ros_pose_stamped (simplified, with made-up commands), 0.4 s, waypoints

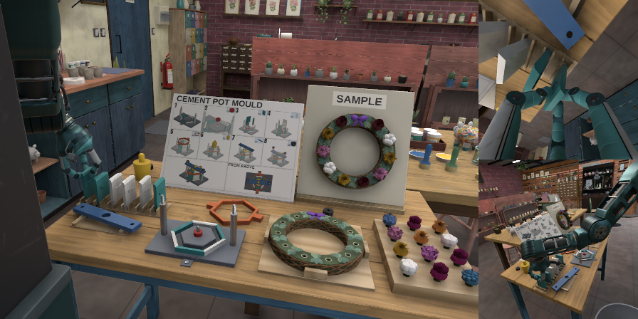R 522 236 93, 27 -1 -96, 5 100 0, 13, tips 0 -19 152, 10 5 149, -13 7 151. Base. Camera -337 -325 520, 92 11 -37, 14 -99 4
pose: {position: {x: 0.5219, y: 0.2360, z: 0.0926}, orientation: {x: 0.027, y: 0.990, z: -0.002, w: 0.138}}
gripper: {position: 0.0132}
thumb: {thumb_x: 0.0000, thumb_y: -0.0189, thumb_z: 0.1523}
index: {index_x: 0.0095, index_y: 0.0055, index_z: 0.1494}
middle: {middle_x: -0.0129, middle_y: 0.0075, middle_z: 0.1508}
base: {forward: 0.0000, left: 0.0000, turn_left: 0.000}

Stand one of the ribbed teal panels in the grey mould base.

pose: {position: {x: 0.5219, y: 0.2358, z: 0.0966}, orientation: {x: 0.027, y: 0.990, z: -0.002, w: 0.138}}
gripper: {position: 0.0000}
thumb: {thumb_x: 0.0000, thumb_y: -0.0044, thumb_z: 0.1447}
index: {index_x: 0.0057, index_y: 0.0006, index_z: 0.1465}
middle: {middle_x: -0.0030, middle_y: -0.0025, middle_z: 0.1437}
